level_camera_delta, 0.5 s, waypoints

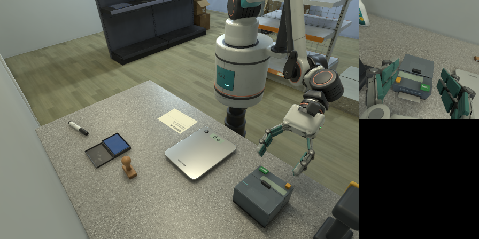R 235 488 417, -62 53 -58, -69 0 73, 92. Camera 625, -4 62 78, 100 7 0

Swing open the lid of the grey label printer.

R475520472500508500460
